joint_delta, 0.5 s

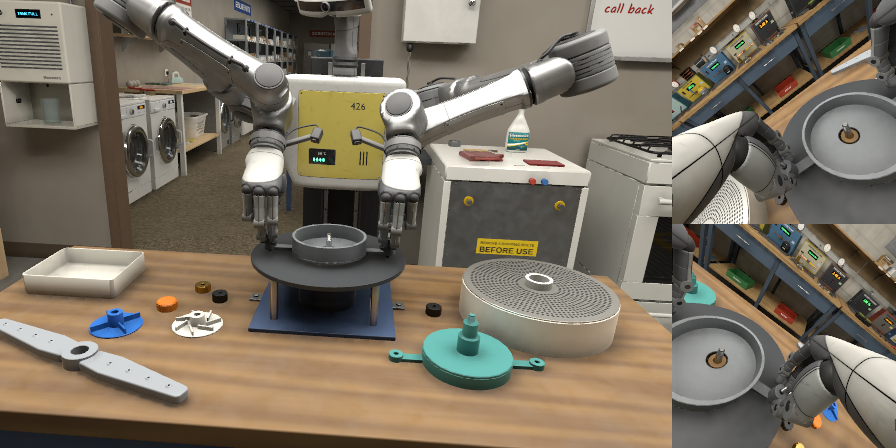R joints 116 54 -108 118 -110 60 -84, 553 -100 952, -1 0 -100, 100 -1 -1, 19, tips 15 30 134, 25 67 135, 7 62 136, -11 43 71. L joints 100 61 -100 139 52 -73 109, 552 111 951, 0 0 -100, -100 0 0, 13, tips 16 -33 134, 26 -62 136, 7 -63 134, -11 -43 68. Torso joints 630. Base. Camera 1382 57 1245, -95 -5 -31, -6 100 4

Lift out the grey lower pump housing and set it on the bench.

R543535524456596513392482t502521495i499491498m499489495r500500495 L573522536470617512435487t502478493i497514495m499509496r500499494 B500500500
